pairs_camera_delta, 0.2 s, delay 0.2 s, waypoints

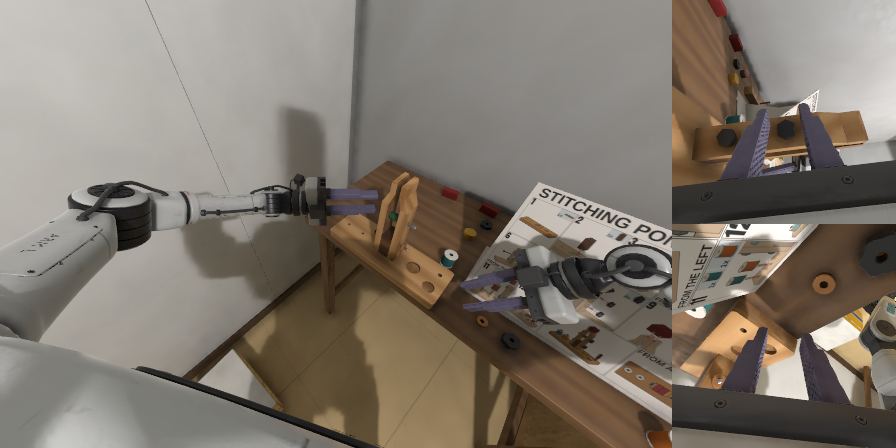R 306 165 525, -50 40 77, -18 82 -54, 40. L 93 -57 595, 100 -1 2, 1 -68 -73, 37. Base. Head 15 47. Camera 561, 0 -68 -73

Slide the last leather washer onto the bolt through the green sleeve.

R: position x=+29 y=+24 z=-11 rotation rx=-7.8 ry=+2.6 rz=-15.1 | L: position x=+0 y=+0 z=+0 rotation rx=-0.2 ry=+0.0 rz=+0.2 | base forward=+0 left=+0 turn_left=+0.0 | head pan=-0.1 tilt=+0.0
